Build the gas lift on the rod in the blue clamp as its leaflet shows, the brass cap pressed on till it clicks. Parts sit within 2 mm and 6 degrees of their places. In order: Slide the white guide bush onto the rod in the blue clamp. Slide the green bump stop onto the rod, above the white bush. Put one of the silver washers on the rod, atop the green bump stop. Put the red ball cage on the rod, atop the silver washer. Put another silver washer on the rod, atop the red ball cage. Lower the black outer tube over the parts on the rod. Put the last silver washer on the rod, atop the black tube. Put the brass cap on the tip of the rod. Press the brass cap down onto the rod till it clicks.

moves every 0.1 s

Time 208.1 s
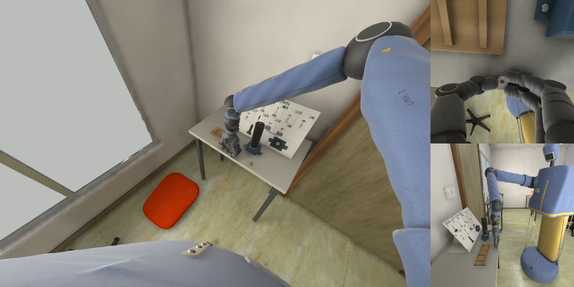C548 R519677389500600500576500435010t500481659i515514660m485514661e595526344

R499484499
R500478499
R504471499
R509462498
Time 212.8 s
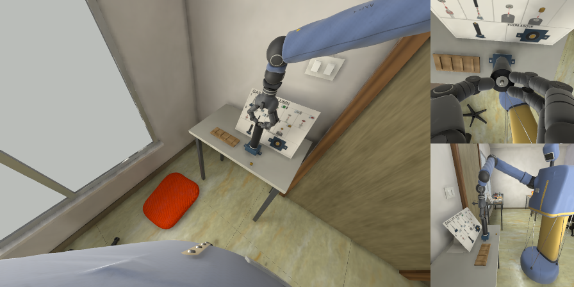C548 R558624395500600500576500436028t500473658i515523660m485523660e622490319

Rt500496501m500507500
hold
Rt500497500i500499500m500499500
Rt500504500i500499500m500499500
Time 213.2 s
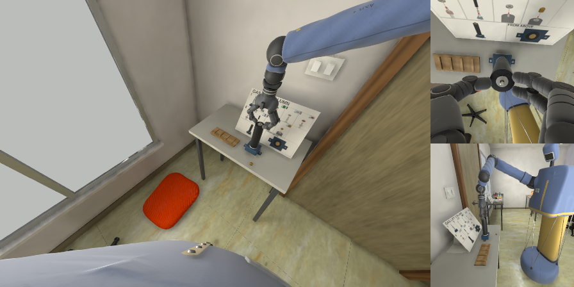C548 R558624395500600500576500436037t500468658i515527660m485529660e622490319

R498492500t500511497i500495498m500495498
R498482499t500516494i500491496m500491496
R495479494t500515494i500490496m500490496e499488494
R490483486500501500500t500495503i500502502m500501502e499489494
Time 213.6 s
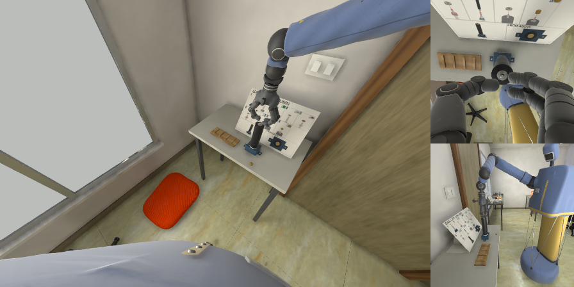C548 R557618393500600501576500435012t500485653i515518656m485520656e622486317

R486492475500502500500t500491505m500503503
R484502465499503500500m500504503
R489515461499504500500
R495527461500504500500
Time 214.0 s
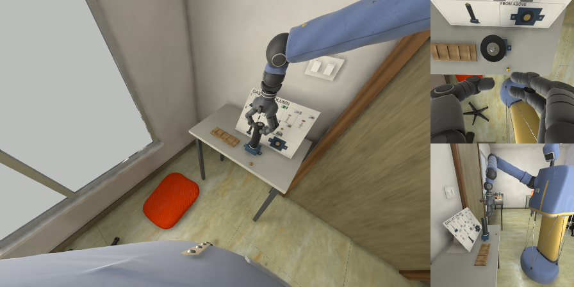C548 R552622379500600500573500432027t500474658i515524660m485524660e625486315

R500537466500504500500e515521502
R503541472500505500500e513525505
R503544479499505500500e511530509
R504546485499505500500e509533511
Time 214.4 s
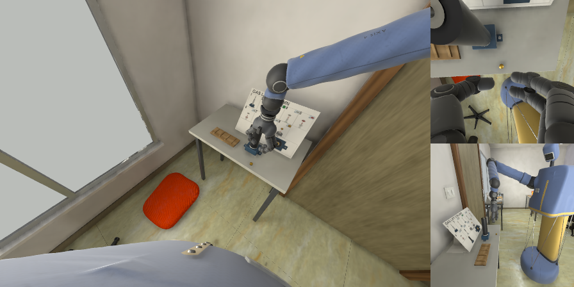C548 R554641368500600500568500426028t500474658i515524660m485524660e631496317

R503549490500505500500e505535513
R500549495500504500500e503536514
R497546500500504500500e498536516
R494542505501503500500e494534516
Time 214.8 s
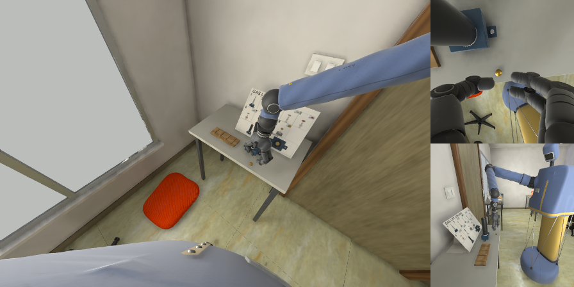C548 R553663367500600499563500422028t500474658i515524660m485524660e631511323

R494532505501502500500e495527512
R496521503e496519508
R497509501501501500500
hold
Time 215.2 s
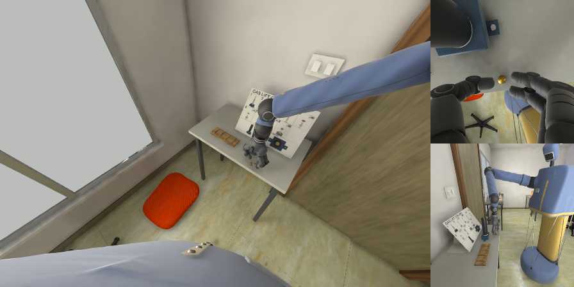C548 R552671368500600500561500421028t500474658i515524660m485524660e628519327

hold
R499499500
hold
hold
R499499500
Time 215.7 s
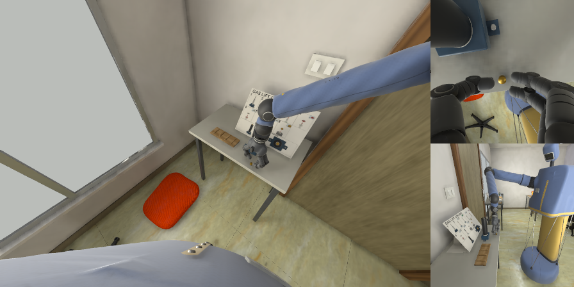C548 R552672368500600500561500421028t500474658i515524660m485524660e628519327

R499501500
R499503500
R499504501
R499504501
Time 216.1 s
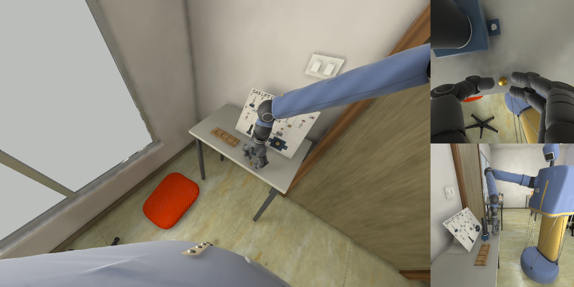C548 R552673369500600500561500421028t500474658i515524660m485524660e628521328

R499504500
R499504499
R499505499e505512500
R499505499e508517499
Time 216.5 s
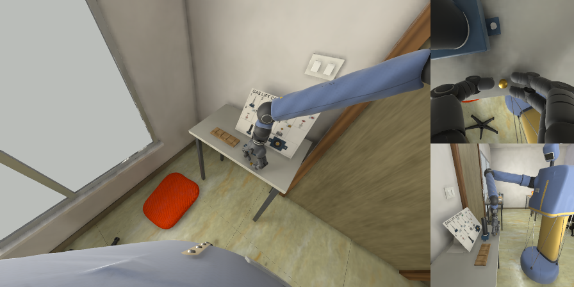C548 R553676369500600500561500421028t500474658i515524660m485524660e629524328

R499505499e507517499
R499504499e504516500
R499504499
R499504500
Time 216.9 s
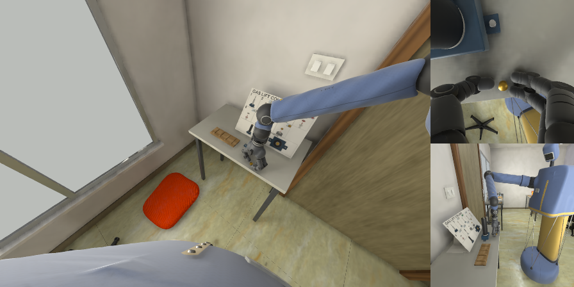C548 R552678369500600500561500421027t500474658i515524660m485524660e631529328

R499499499
R499498499
hold
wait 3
R500499500t500504500i500498500m500498500
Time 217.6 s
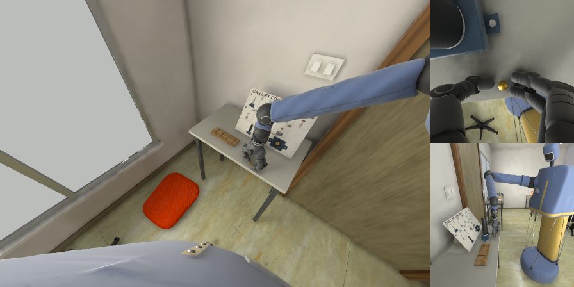C548 R552678369500600500561500421028t500474658i515525660m485525660e631529328

Rt500506500i500495500m500496500
R500499500m500496500
Ri500495500m500496500
Rt500502500i500495500m500496500
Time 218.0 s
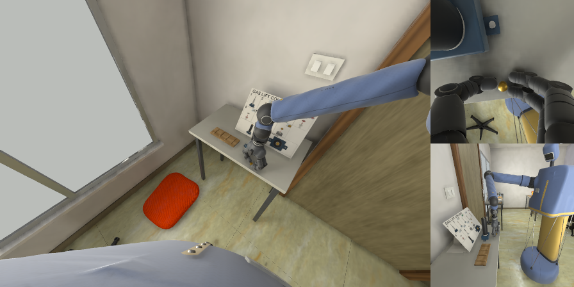C548 R553678369500600500561500421018t500480658i515520660m485521660e631529328

Rt500502500i500495500m500496500
Rt500503500i500495500m500496500
Rt500503500i500495500m500496500
Rt500500501i500495500m500499500
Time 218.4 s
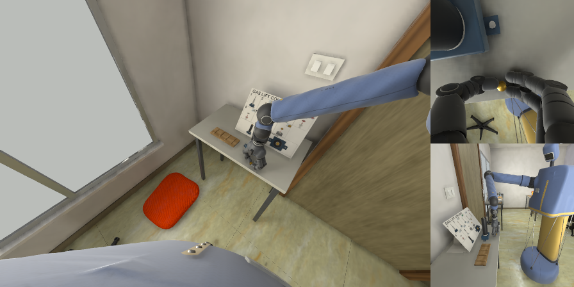C548 R553678369500600500561500421011t500482658i515515660m485517660e631529328

Rt500498500i500495500m500501500
Ri500495500
Ri500495500
Rt500503499i500500499m500498499
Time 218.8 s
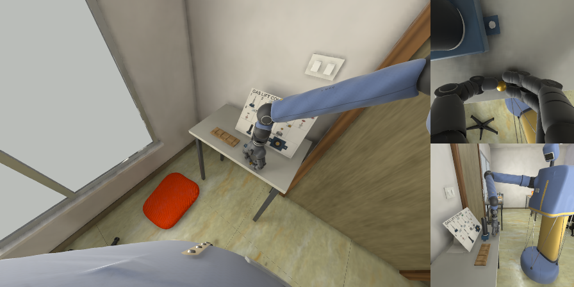C548 R553678369500600500561500421010t500481658i515508660m485517660e631529328

Rt500505499i500500499m500496499
hold
R499497499
R499492499t500503499i500499500m500496499
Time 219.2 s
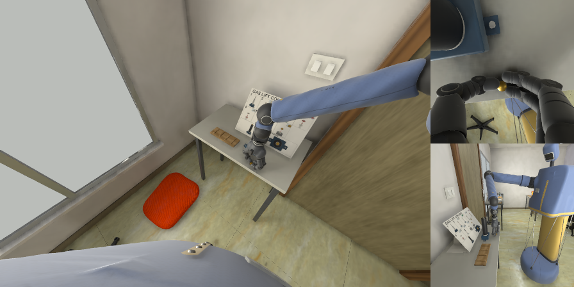C548 R553678369500600500561500421006t500483658i515508659m485517660e631529328

R499486500
R499479499
R499474498t500503498m500495498
R499465498
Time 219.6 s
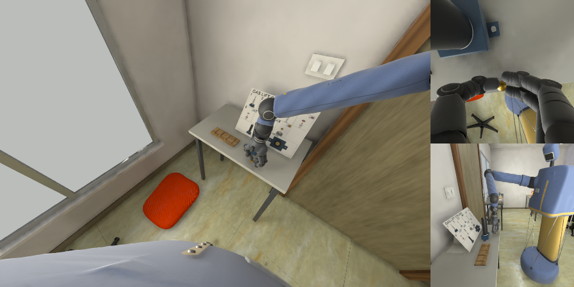C548 R553671368500600501561501421006t500484658i515508659m485516660e633523326

R500456498e504471489
R499452499e501468489
R497450503499500500500e500469489
R496450507e498471490
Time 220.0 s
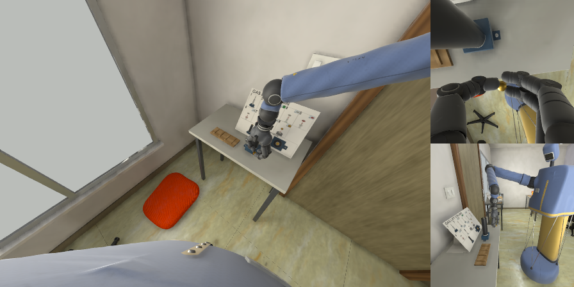C548 R553649369500600501561501421006t500484658i515508659m485516660e634509320

R496451511e496472491
R496453515
R497454519
R498459525
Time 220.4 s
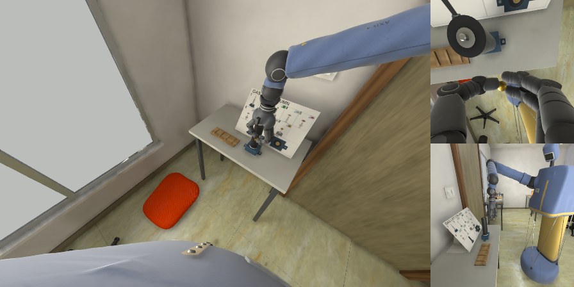C548 R552631374500600500561500421006t500484658i515508659m485516660e632497316

R501467528
R506480529e489492503
R509494527
R510501521
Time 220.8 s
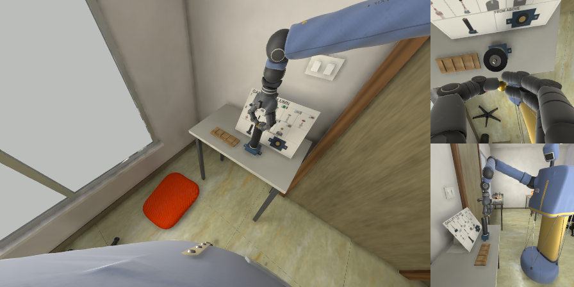C548 R554619386499600499561500421006t500484658i515508659m485516660e627492317

R509503514
R504501506
hold
hold
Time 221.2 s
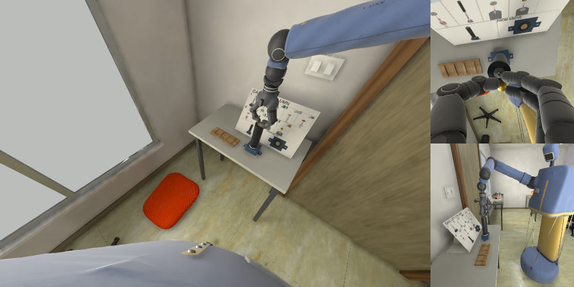C548 R557620392499600500561500421006t500484658i515508659m485516660e627493318

hold
hold
R500499501
R502499503
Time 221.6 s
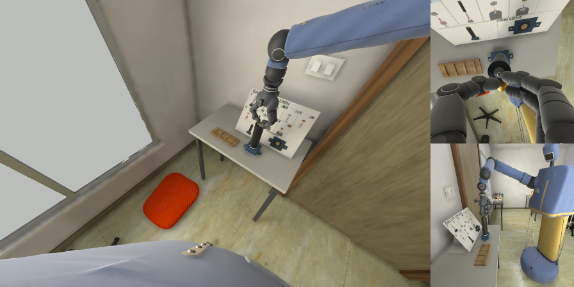C548 R557620392500600500561500421006t500484658i515508659m485516660e627493318

R502499504
R501499504
R501499504
R502499504
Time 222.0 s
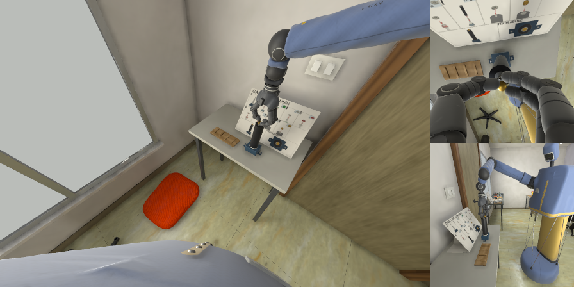C548 R558620394500600500561500421006t500484658i515508659m485516660e627494318

R502499504
R501499504
R500500503
R500502502
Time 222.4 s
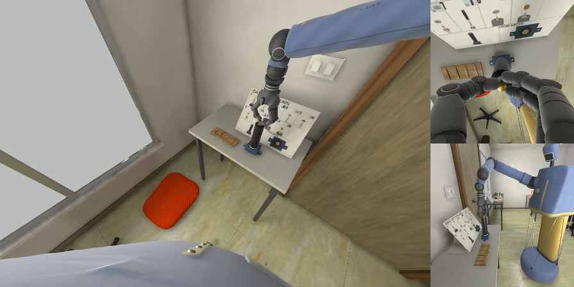C548 R559620396499600500561500421006t500484658i515508659m485516660e626494319

R500503501
R499504500
R499504499
R499503499
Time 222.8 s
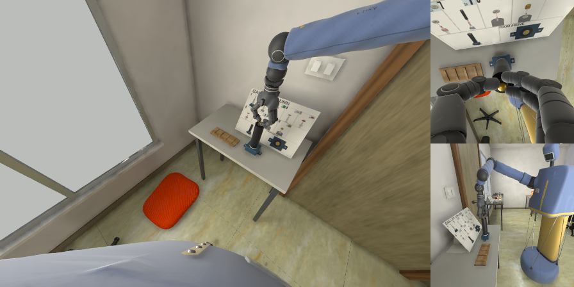C548 R560623397500600500561500421005t500484658i515508659m485516660e626496319

R499501499
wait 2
Rt500502500m500497499
Rt500500501m500499500
Rt500498500i500502500m500502500
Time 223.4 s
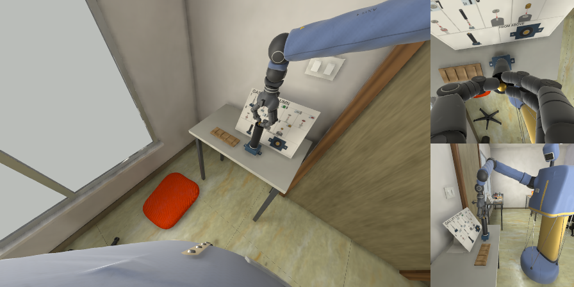C548 R560623397500600500561500421006t500483659i515508659m485517660e627496320

Rt500497499i500503500m500503500
Rt500496499i500505500m500504500
Rt500494501i500510501m500505500
R498499499t500497501i500510501m500503500
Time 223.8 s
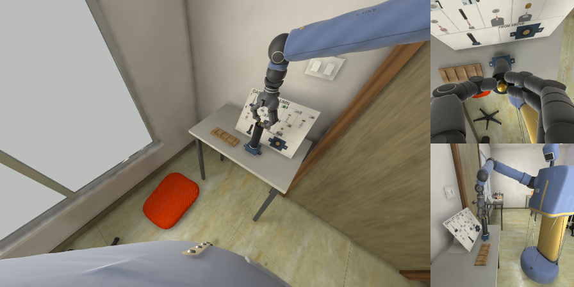C548 R560623396500600500561500421017t500478658i515515659m485521660e626496319

Rm500500499
Rm500499500
hold
R499495499
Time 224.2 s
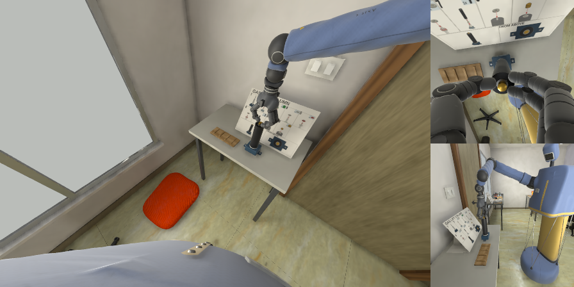C548 R560623396500600500561500421020t500478659i515520660m485521660e626496320

R499489498
R500487495
R502490489
R502495487500500499500e505496495
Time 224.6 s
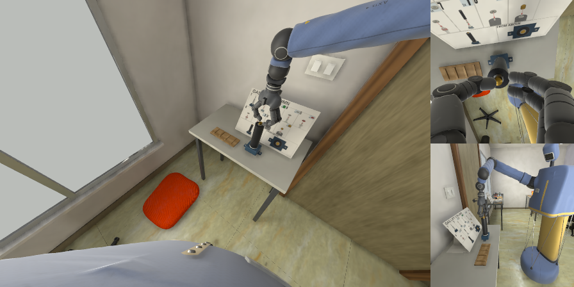C548 R561619393500600500561500421020t500478659i515520660m485521660e628494317

R502500489e503498497
R500503493
R499505497
R499505500
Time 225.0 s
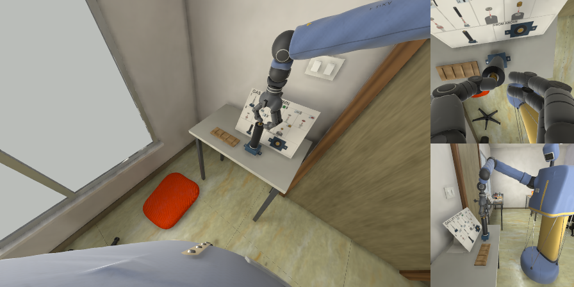C548 R561620391500600500561500421019t500478658i515520660m485521660e629493316

R499506499
R499507498
R500509498
R500511498t500499504
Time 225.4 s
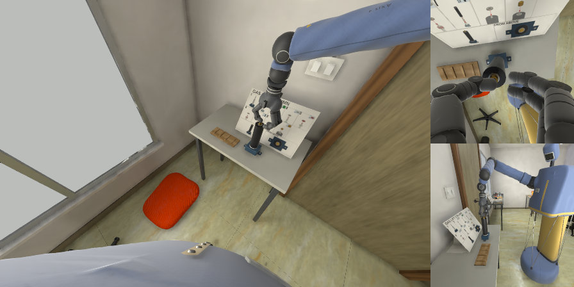C548 R561621392500600501561501421019t500479655i515520660m485521660e630494317

R500512498t500498505
R500513497
Rt500497507
Rt500496508
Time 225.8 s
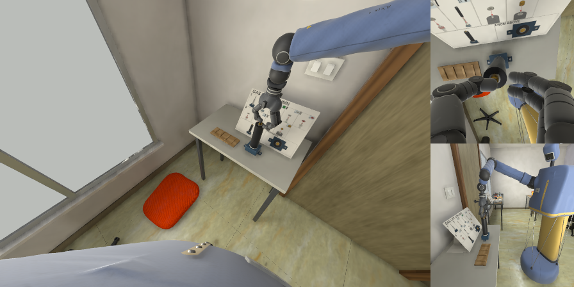C548 R561622393499600502561502421018t500480654i515520660m485521660e630495317

hold
Rt500495509
R501509496t500489510i500505500m500504500
R501505496t500488510
R500501498t500487510i500504500
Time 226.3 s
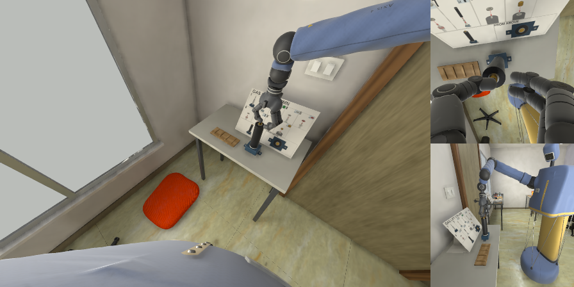C548 R561621392499600501561502421024t500478658i515524660m485524660e631494316

R498496502t500487509
R496494508t500487507
R494496512
R494501510t500499499
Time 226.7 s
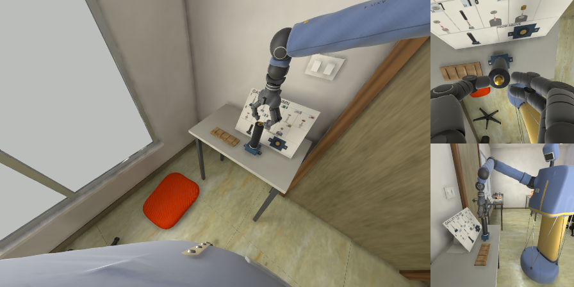C548 R560619395500600500561500421037t500465665i515525660m485525660e627493317

R496505505t500507495
R498507501t500508494
R499507500
R499504500
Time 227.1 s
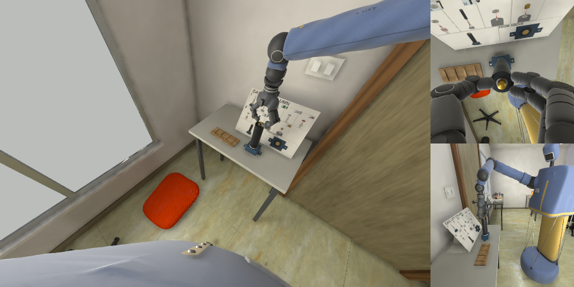C548 R559622396500600500561500421029t500473660i515525660m485525660e626495320

Rt500501499
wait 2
R499499499
Rt500505500i500495500m500495500
hold
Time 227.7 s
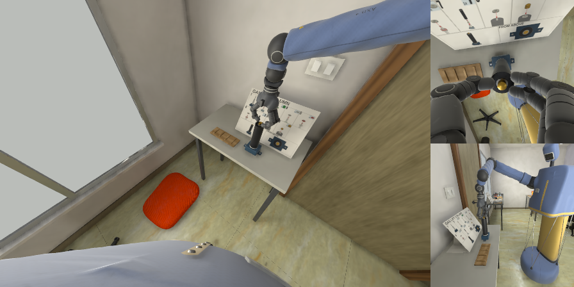C548 R559623396500600500561500421024t500476659i515523660m485523660e626496320

Ri500495500m500495500
Rt500503500i500495500m500495500
Ri500495500m500495500
Rt500503500i500495500m500495500
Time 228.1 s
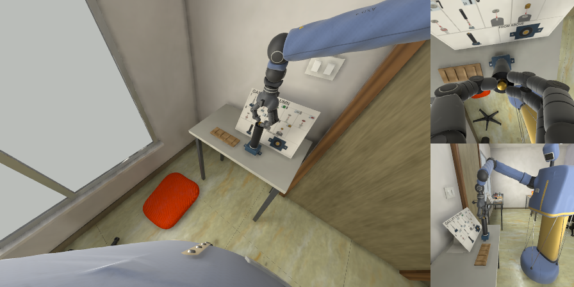C548 R559623396500600500561500421015t500480659i515518660m485518660e626496320

Rt500504500i500495500m500495500
Rt500504500i500495500m500500499
Rt500501500i500495500m500500499
Rt500499499i500495500
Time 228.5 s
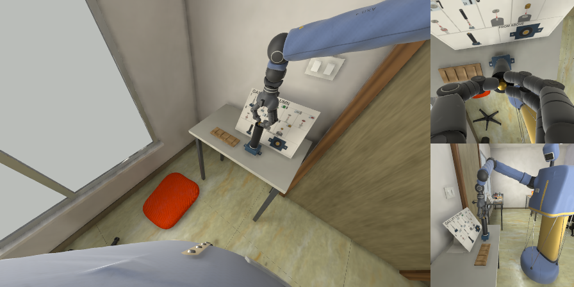C548 R559623396500600500561500421009t500482659i515511660m485517660e626496320

Ri500495500
Rt500503499i500500499m500498499
Rt500505498i500499498m500496498
Ri500501499m500497499
Ri500499500m500496499
hold
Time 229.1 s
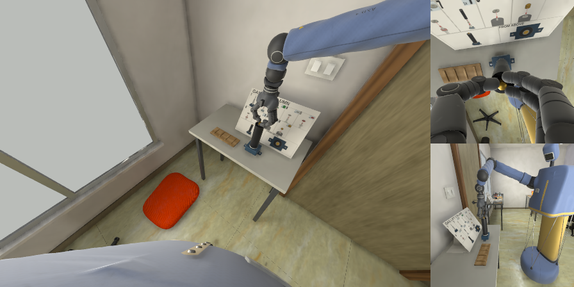C548 R559623396500600500561500421006t500483658i515508659m485516660e626496320

Ri500499500
R499498499t500504499
R499497499
Rm500496498
R499497499
R499496499
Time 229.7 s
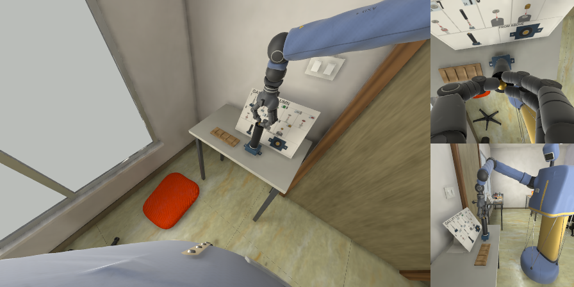C548 R560622396500600500561500421005t500484659i515508659m485516660e626496319

Rt500505497i500499499m500495498
Ri500498499
Rt500506496m500494497
Rt500507496i500498499
hold
Rt500503498m500497499
Rt500499500i500501500m500499500
Rt500498500i500503501m500502500
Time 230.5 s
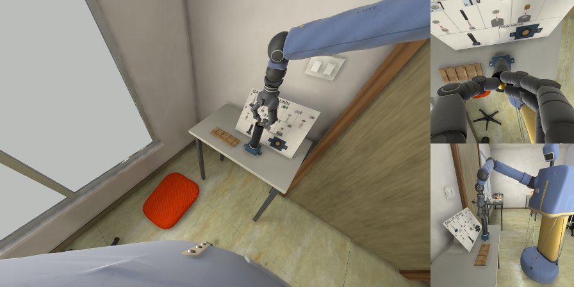C548 R560622396500600500561500421004t500484659i515506658m485515661e626495319

Rt500497500i500504501m500503500
Rt500496500i500505501m500505500
Rt500489500i500516501m500511500
Rt500483500i500519501m500518502
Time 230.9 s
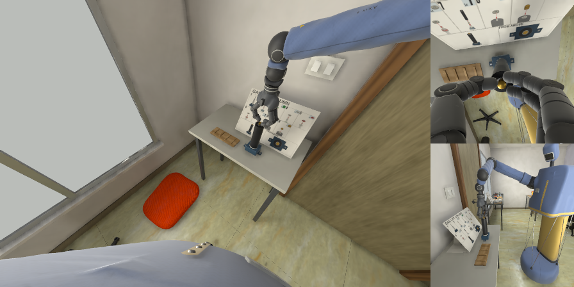C548 R560622396500600500561500421016t500478659i515513659m485521661e626495319

Rt500482506i500529512m500524514
Rt500478516i500524517m500521515
Rt500482516i500518514
Rt500488510i500509507m500508506
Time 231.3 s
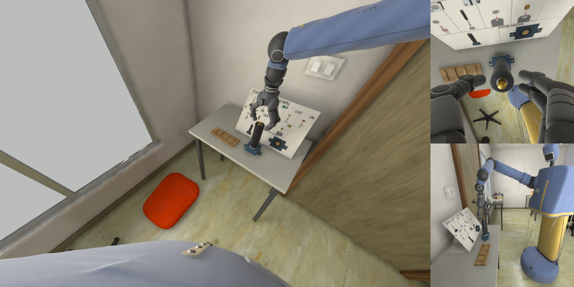C548 R560622396500600500561500421070t500453673i515543675m485546675e626495319

Ri500507503
Ri500505502
hold
hold
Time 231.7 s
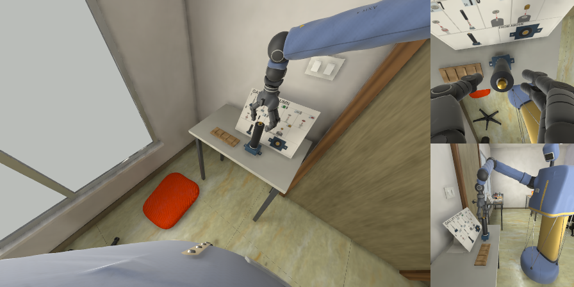C548 R560622396500600500561500421080t500448677i515550678m485551678e626495319

hold
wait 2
R498494499
R498485499e497492498
R498478498502500500500e501488493
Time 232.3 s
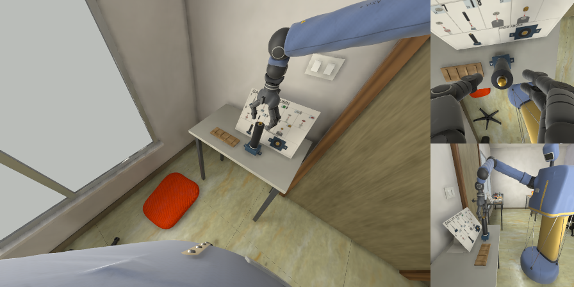C548 R559618396500600500561500421080t500448677i515550678m485551678e626493318

R498474494505500500500e509487487
R498472486511500500500e520485476
R497469476518500500500
R496470470521500500500
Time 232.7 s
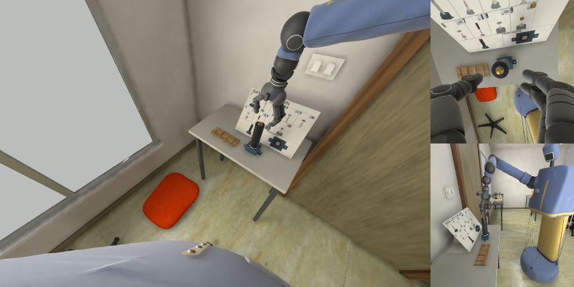C548 R559606389501598521561516423080t500448677i515550678m485551678e634485307

R495472470520500500500
R495478476516500500500
R496484484510500500500
R497491491505500500500
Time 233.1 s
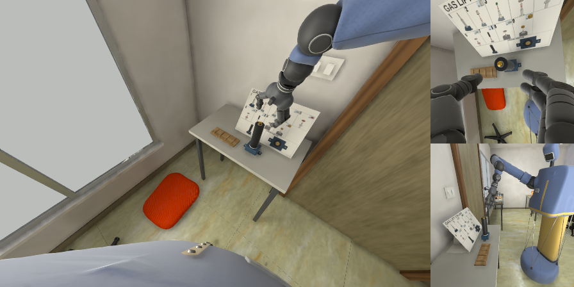C548 R558597381500591542561533428080t500448677i515550678m485551678e643480295

R498496496
R499498499
hold
hold
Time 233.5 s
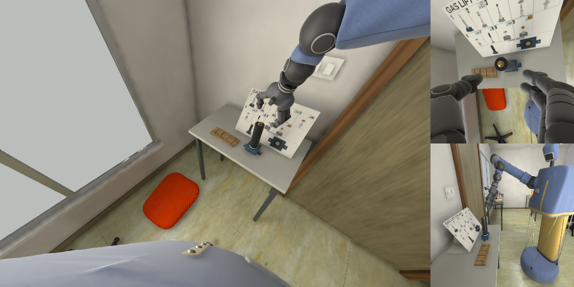C548 R558596380500591542561533428080t500448677i515550678m485551678e644480294

hold
hold
hold
hold
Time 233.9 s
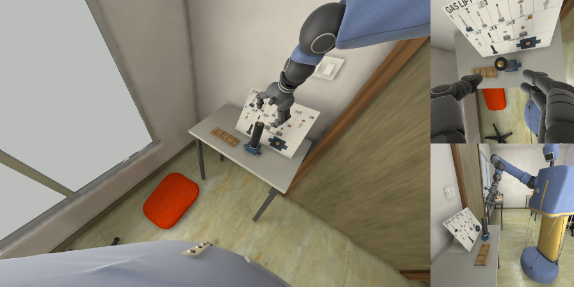C548 R558596380500591542561533428080t500448677i515550678m485551678e644480294

hold
hold
hold
hold
